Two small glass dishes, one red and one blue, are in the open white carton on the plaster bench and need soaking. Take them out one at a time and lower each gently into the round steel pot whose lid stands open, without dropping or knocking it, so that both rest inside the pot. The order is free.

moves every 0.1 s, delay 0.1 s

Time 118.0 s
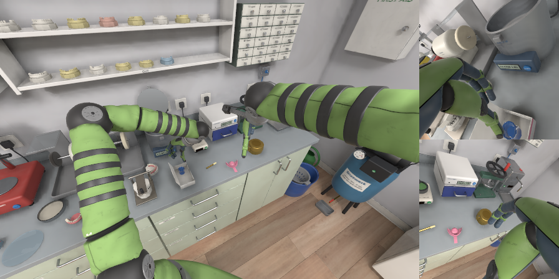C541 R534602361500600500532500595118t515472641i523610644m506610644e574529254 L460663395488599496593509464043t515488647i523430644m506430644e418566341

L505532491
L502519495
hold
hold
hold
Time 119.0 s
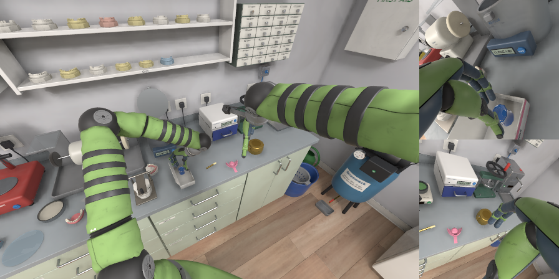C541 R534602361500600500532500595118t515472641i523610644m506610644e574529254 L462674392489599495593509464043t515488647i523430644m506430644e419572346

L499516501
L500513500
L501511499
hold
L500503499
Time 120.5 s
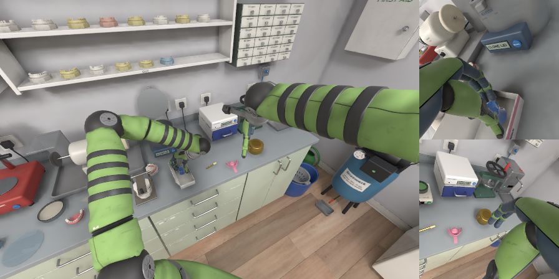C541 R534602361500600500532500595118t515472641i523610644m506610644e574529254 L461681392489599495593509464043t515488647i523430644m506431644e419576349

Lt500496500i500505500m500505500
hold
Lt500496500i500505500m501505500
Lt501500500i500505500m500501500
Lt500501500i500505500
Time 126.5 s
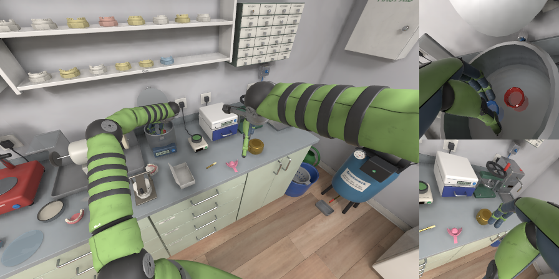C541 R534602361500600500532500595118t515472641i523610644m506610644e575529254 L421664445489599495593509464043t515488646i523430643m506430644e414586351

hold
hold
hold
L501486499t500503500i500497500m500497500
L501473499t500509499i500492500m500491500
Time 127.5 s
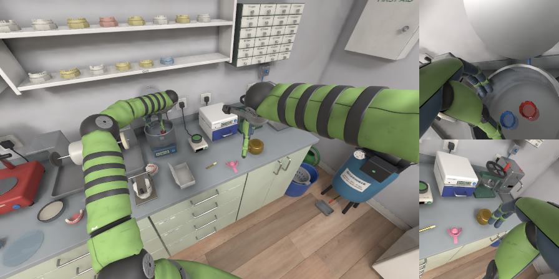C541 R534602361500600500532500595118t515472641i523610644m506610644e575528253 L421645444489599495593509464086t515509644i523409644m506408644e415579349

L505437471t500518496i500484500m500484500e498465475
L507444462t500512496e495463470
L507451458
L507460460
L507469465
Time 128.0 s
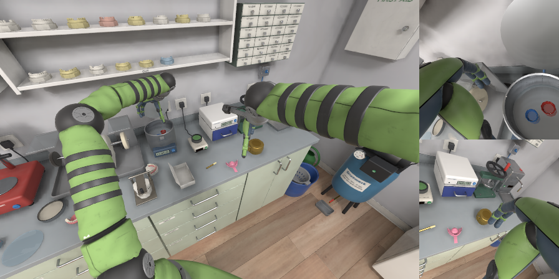C541 R534602361500600500532500595118t515472641i523610644m506610644e575529254 L423622432489599496593509464118t515527641i523390644m506390644e414565338

L505480476
L503489487
hold
hold
hold
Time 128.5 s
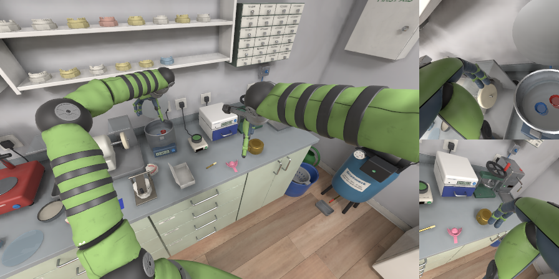C541 R534602361500600500532500595118t515472641i523610644m506610644e574529254 L424616425489599495593509464118t515527641i523390644m506389644e413557330

hold
hold
hold
hold
hold
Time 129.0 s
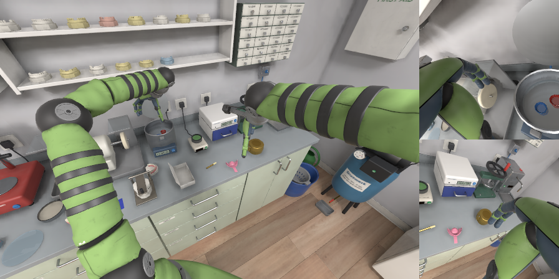C541 R534602361500600500532500595118t515472641i523610644m506610644e575529254 L424616425489599495593509464118t515527641i523390644m506389644e413557330

hold
hold
hold
hold
hold
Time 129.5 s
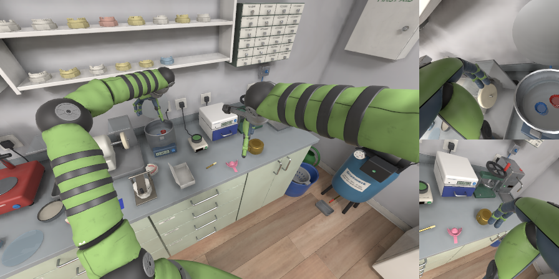C541 R534602361500600500532500595118t515472641i523610644m506610644e575529254 L424616425489599495593509464118t515527641i523390644m506389644e413557330

hold
hold
hold
hold
hold
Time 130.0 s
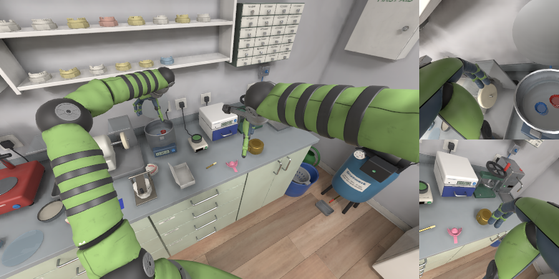C541 R534602361500600500532500595118t515472641i523610644m506610644e575529254 L424616425489599495593509464118t515527641i523390644m506389644e413557330

done
